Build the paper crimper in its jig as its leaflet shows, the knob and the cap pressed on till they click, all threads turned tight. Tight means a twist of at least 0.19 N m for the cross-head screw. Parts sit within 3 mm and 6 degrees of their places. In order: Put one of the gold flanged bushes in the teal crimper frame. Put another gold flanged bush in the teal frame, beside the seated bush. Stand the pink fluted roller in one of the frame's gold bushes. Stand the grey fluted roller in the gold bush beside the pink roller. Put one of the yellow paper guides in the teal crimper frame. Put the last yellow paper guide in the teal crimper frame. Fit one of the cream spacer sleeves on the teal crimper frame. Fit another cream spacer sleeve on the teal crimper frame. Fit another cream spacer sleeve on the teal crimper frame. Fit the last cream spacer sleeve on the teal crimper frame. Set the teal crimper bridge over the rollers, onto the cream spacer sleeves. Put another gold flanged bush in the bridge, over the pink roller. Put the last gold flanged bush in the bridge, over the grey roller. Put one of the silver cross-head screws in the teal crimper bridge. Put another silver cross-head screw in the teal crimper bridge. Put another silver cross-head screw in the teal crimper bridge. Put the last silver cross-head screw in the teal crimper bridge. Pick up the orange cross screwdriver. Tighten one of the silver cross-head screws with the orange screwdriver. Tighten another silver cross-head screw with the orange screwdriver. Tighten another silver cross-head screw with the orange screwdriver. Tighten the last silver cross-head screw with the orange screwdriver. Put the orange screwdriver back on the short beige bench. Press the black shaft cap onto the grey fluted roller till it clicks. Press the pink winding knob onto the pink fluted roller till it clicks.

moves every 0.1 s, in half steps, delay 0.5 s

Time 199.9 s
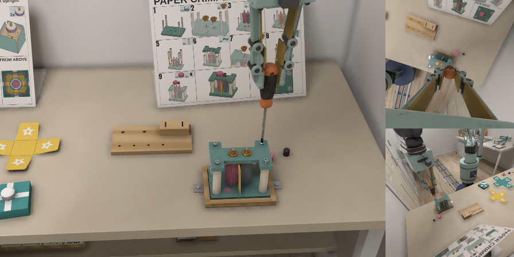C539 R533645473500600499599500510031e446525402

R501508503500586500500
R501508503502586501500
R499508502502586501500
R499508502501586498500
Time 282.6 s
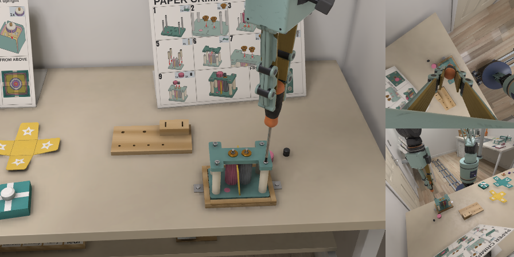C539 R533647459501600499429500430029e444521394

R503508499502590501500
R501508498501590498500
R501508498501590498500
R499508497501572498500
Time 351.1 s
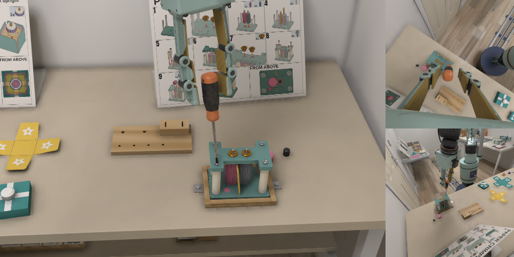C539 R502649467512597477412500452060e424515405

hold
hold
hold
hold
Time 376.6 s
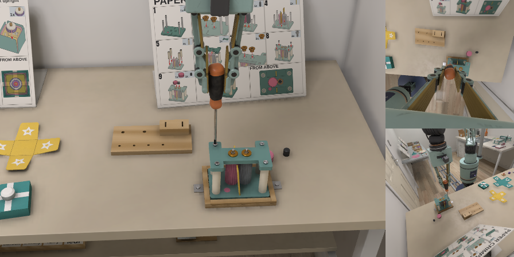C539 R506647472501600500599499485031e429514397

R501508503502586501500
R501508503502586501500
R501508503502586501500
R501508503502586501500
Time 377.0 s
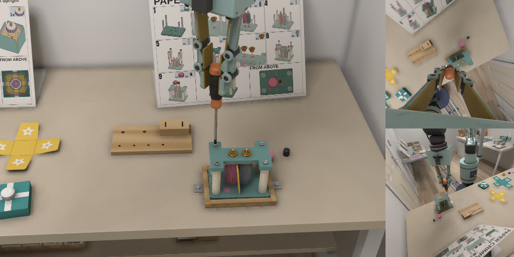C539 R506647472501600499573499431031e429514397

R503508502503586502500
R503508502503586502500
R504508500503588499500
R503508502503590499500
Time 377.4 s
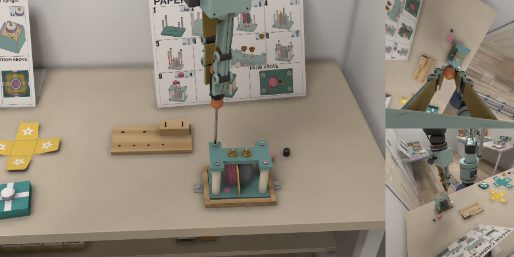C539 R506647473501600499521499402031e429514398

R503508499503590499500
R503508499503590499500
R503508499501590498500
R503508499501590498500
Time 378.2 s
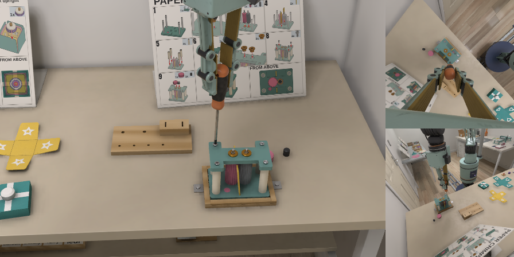C539 R507647473500600500414500449031e430515398

R502508497501590498500
R501508498500574500500
R501508498500540500500
R500508500500514500500
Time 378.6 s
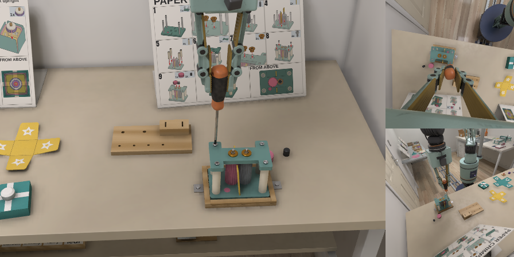C539 R508647473500600499400500508031e430515398

hold
hold
R500502500500500500500
R500496500500494500500
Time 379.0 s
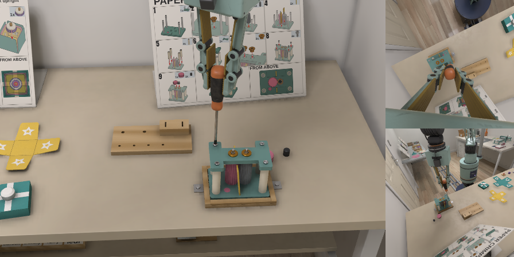C539 R508647472500600500416500554031e431515398

R499494502500466500500
R499494502500436500500
R501498503500418500500
R501500503500414500500
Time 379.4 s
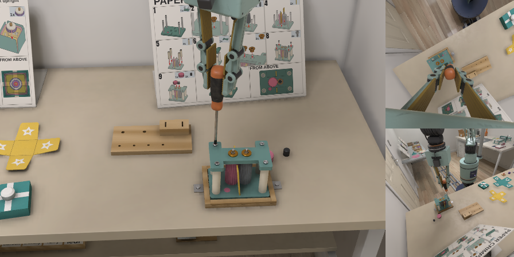C539 R508647472500600500416500554031e430515397

R498500503500414500500
R496500502500416500500
R497498501500416500500
R499498502502414501500
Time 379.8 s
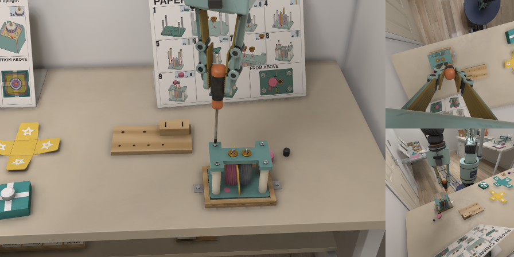C539 R508646472500600500402500519031e430515398

R497498501502414501500
R497500501500416500500
R497500501500416500500
R497500501500416500500
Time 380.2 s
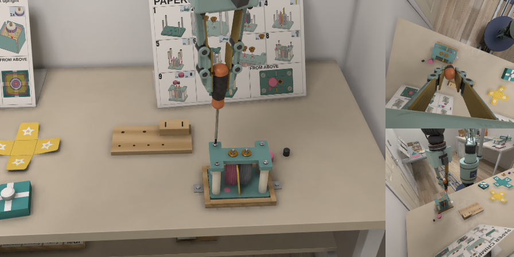C539 R508647473500600500409500459031e430515398

R498500499500414500500
R497500498500414500500
R498500499500416500500
R498500499500416500500
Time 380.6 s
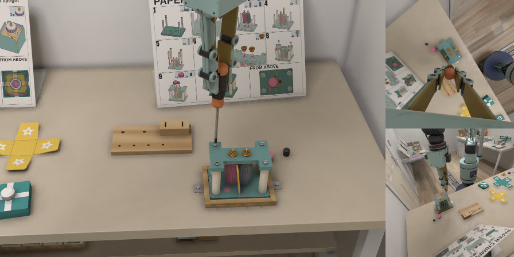C539 R507646473500600500449500414031e430514398

R498500499500414500500
R498500499500414500500
R499500497500416500500
R499500497500416500500
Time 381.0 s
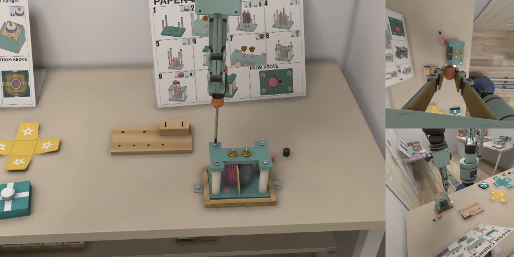C539 R506646473500600500509500400031e429514397

R499500497500414500500
R499500497500414500500
R499500497500416500500
R499500497500416500500
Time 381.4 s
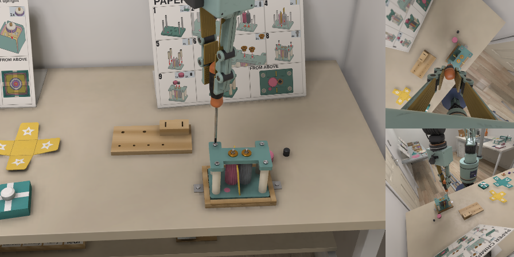C539 R506646473500600500565500424031e429514397

R499500497499414502500
R502500497499414502500
R504500498499416502500
R504500498500416500500
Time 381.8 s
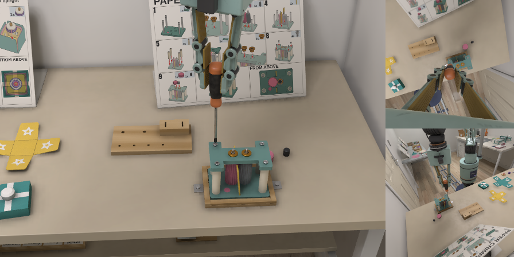C539 R506646472500600500597500475031e429513397

R501500498501414498500
R501502498501422498500
R502508501500440500500
R502512501500472500500
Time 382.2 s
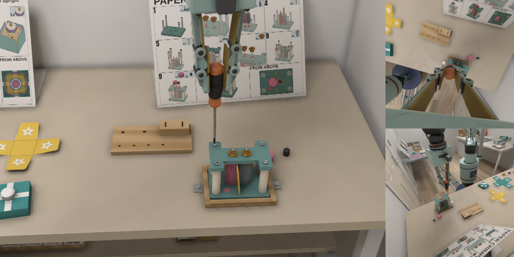C539 R506646471499600500594501535031e429514397

R499510502500524500500
R497508501500566500500
R497508501500584500500
R497508501500586500500
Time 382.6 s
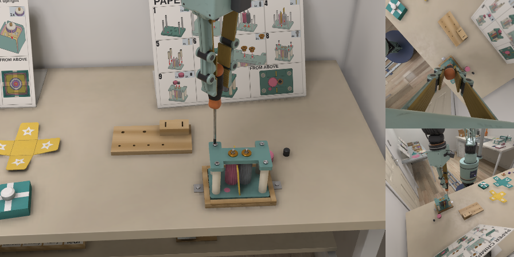C539 R507647471500600500562500578031e429514397

R497508501500586500500
R498508503499586502500
R498508503501586503500
R499508502502586501500
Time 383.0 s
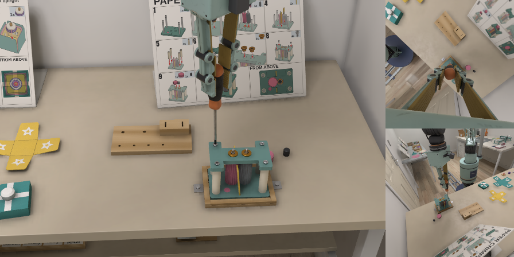C539 R507647472500600500584500554031e429514397

R499508502502586501500
R499508502502586501500
R500508504501586503500
R500508504502586501500
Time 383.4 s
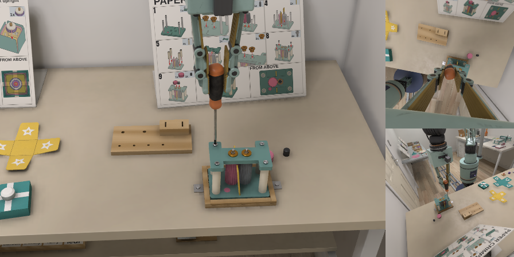C539 R506647472501600499600499497031e429514397

R501508503501586503500
R501508503502586501500
R502508501502586501500
R501508503502586501500
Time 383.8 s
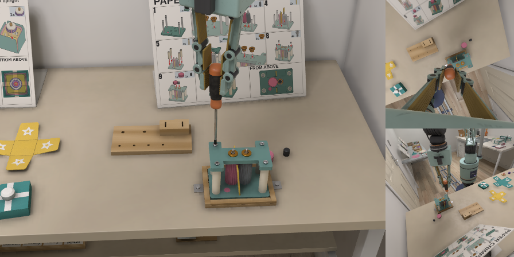C539 R506647472501600500580499441031e429514397

R502508501502586501500
R503510502503586502500
R503510502503588502500
R504510500503590499500
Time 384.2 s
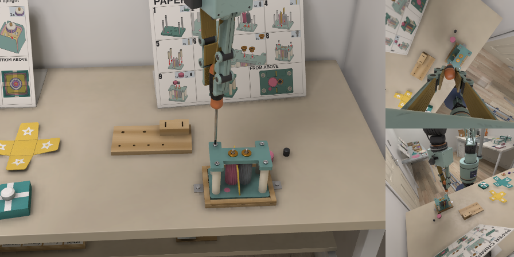C539 R506647473501600499533499405031e429514398

R502510501503590499500
R503510499503588499500
R503510499503588499500
R503510499501590498500
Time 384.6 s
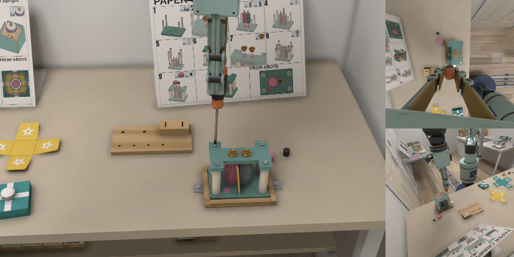C539 R507647473500600499473499404031e430515398

R503510499501590498500
R503510499500590500500
R504510498502590501500
R502510497501590498500
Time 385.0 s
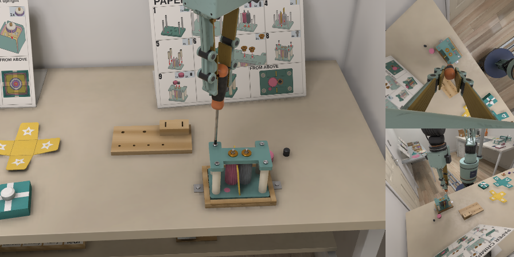C539 R507647473500600499422500438031e430515398

R499510497501590498500
R499510497501590498500
R501510498500568500500
R500510500500534500500
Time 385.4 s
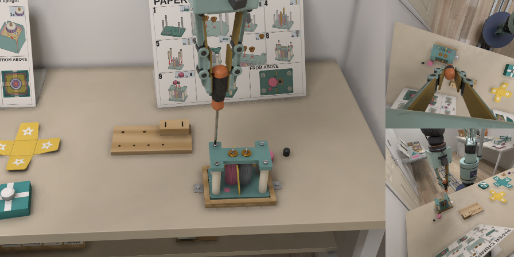C539 R508647473499600499400499496031e431515398

hold
hold
R500508500
R500502500
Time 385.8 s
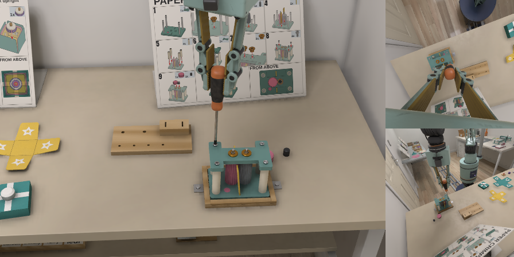C539 R508647472500600500414500551031e430515397

R502496501500494500500
R502494501500466500500
R501496503500436500500
R499498502500418500500
R498500503500414500500
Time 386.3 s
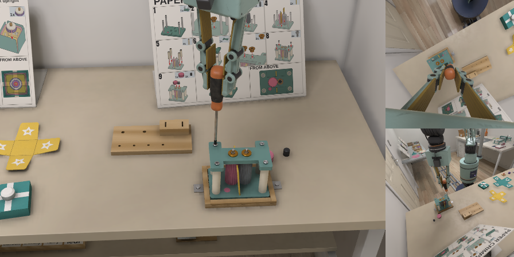C539 R508647472500600500416500554031e430515397

R499498502500414500500
R499500502500416500500
R497500501502416501500
R496500502502414501500
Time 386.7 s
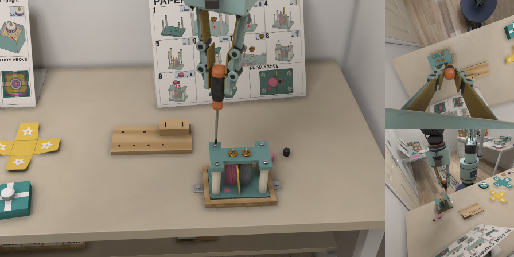C539 R508647472500600500404500526031e430515398

R496500502500414500500
R499500502500416500500
R497500501500416500500
R498500499500416500500
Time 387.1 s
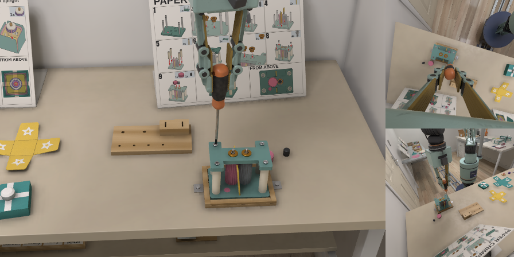C539 R508647473500600500406500466031e430515398

R496500500501414498500
R498500499500414500500
R498500499500414500500
R498500499500416500500
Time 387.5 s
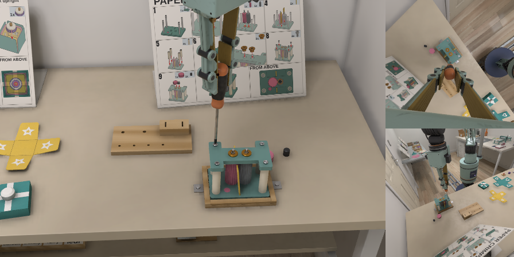C539 R507647473500600500443500418031e430515398

R498500499500416500500
R498500499500414500500
R499500497500414500500
R499500497500416500500
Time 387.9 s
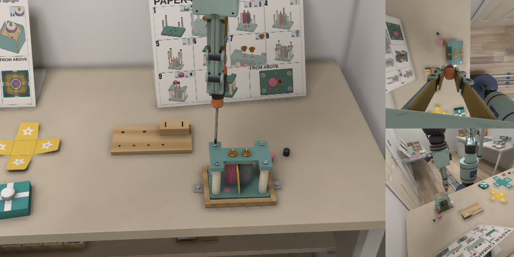C539 R506647473500600500501500400031e429514398

R499500497500416500500
R499500497500414500500
R499500497500414500500
R499500497500414500500
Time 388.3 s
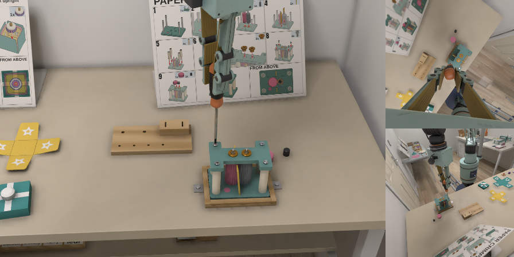C539 R506647473500600500559500419031e429514397

R501500498500416500500
R502500497500416500500
R502500497502416501500
R501500498500414500500
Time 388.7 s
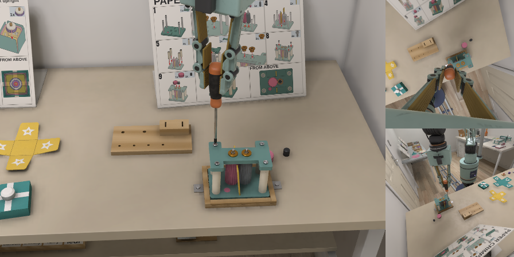C539 R506647472500600500595500468031e429514397

R503500499500414500500
R503502499500422500500
R503510499500440500500
R500512500500472500500
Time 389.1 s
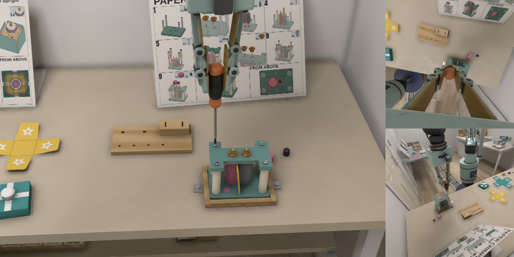C539 R506647472500600500596500528031e429514396

R497510501500524500500
R497510501500566500500
R497510501500584500500
R499510502500586500500
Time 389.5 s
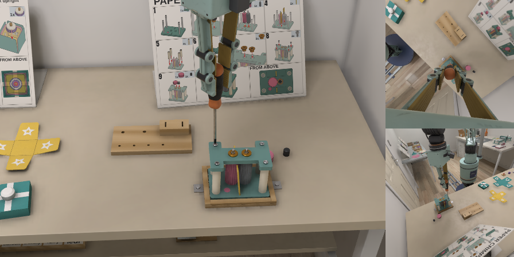C539 R507647471500600500565500576031e430514397

R499510502502586501500
R499510502502586501500
R498510503499586502500
R498510503499586502500
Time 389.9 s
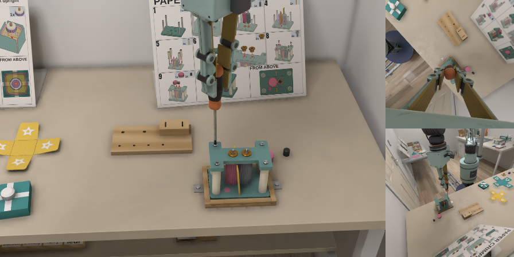C539 R506647471501600500580500561031e429514397

R498510503499586502500
R497510501502586501500
R499510502502586501500
R501510503501586503500
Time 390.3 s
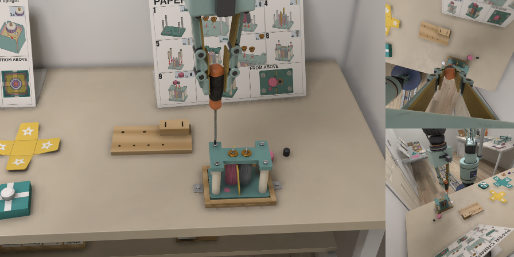C539 R506647472500600500600499505031e429514397

R501510503501586503500
R501510503503586502500
R501510503503586502500
R502510504502586501500
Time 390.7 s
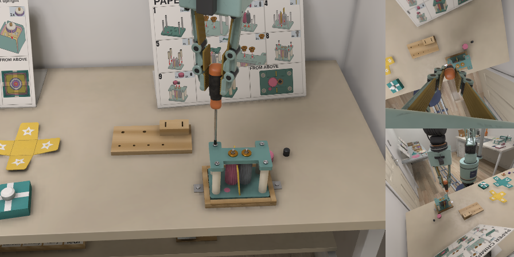C539 R506647472501600500585499447031e429514397

R502510504502588501500
R502510501502588501500
R503510499504588500500
R504510500503588502500
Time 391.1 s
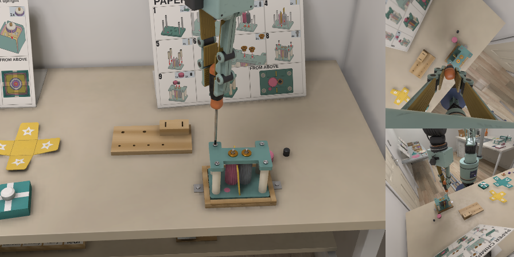C539 R506648473501600499540499408031e429514398

R504510500502588501500
R503510502502590501500
R503510499503590499500
R501510498503590499500
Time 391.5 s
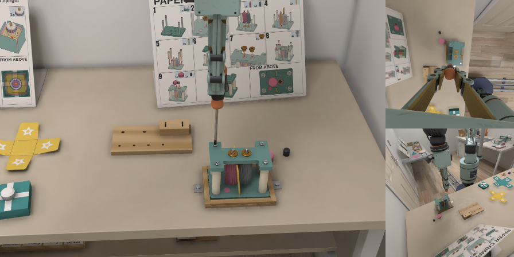C539 R507648473501600499480499402031e430515398

R501510498503590499500
R503510499500590500500
R501510498500590500500
R501510498500590500500
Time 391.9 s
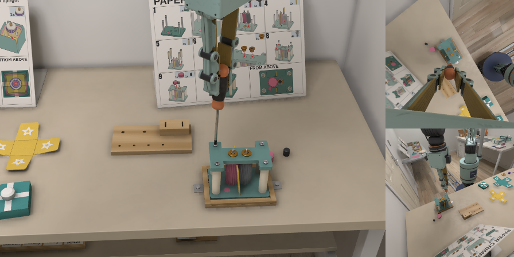C539 R507648473500600499427499432031e430515398

R500510496503590499500
R499510497500588500500
R501510498500568500500
R500510500499534502500
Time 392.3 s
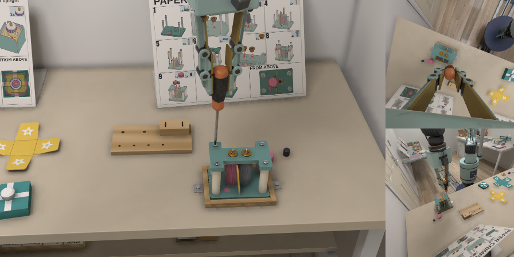C539 R508648473500600500401500488031e431515398

hold
R500510500502502501500
hold
hold
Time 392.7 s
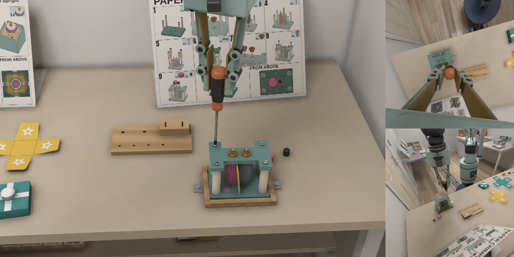C539 R508648472500600500412500548031e430515398

R499506502
R500498500
R501496503500480500500
R501496503500446500500
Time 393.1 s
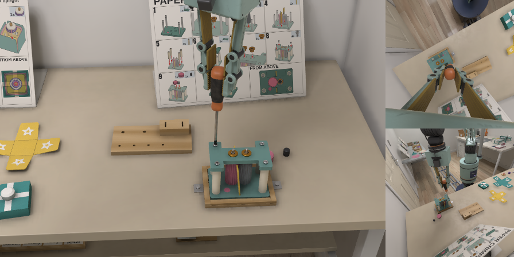C539 R508648472500600500416500554031e430515397

R500498504500420500500
R499498502500414500500
R498498503502414501500
R498498503500414500500
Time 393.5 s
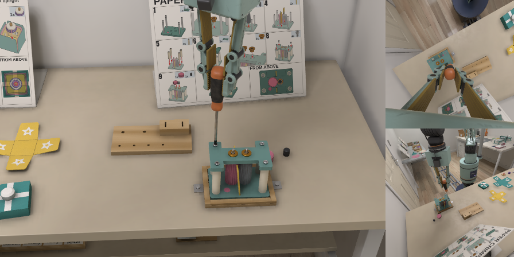C539 R508648472500600500416500554031e430515397

R499500502500414500500
R497500501500414500500
R497500501500412500500
R496500502500412500500
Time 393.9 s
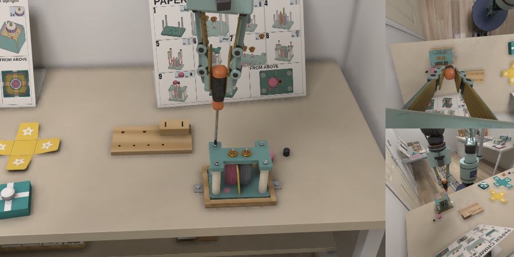C539 R508647473500600500400500501031e430515398

R496500502500414500500
R497500501500414500500
R498500499500414500500
R498500499500414500500
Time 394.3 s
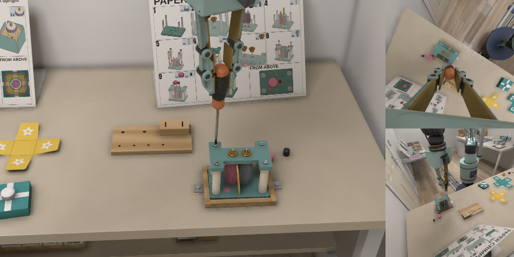C539 R508647473500600500418500443031e430515398

R497500498500414500500
R497500498500414500500
R497500498500414500500
R498500499500414500500
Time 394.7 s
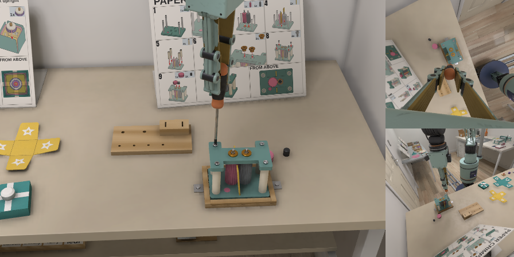C539 R507647473500600500468500405031e430515398

R499500497500414500500
R499502497500422500500
R499510497500440500500
R500514500500468500500
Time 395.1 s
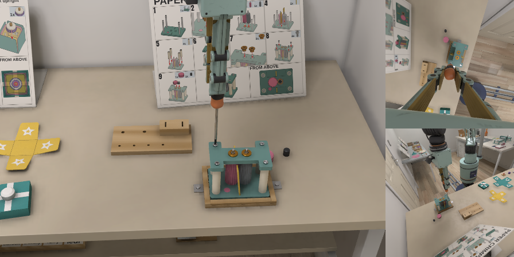C539 R506647473500600500529500404031e429514398

R501512503502500501500
R499510502502524501500
R501510503502534501500
R499510502502534501500
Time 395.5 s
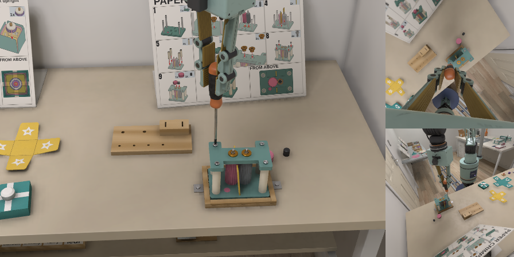C539 R506647472500600500576500436031e429514398

R501510503502534501500
R502510501502534501500
R502510501502534501500
R502510501502534501500
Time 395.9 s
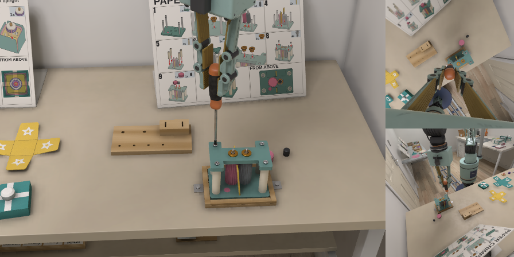C539 R506648472500600499575499434030e429514398

R499510502503536499500
R499510502503536499500
R501510503502534501500
R502510501502534501500
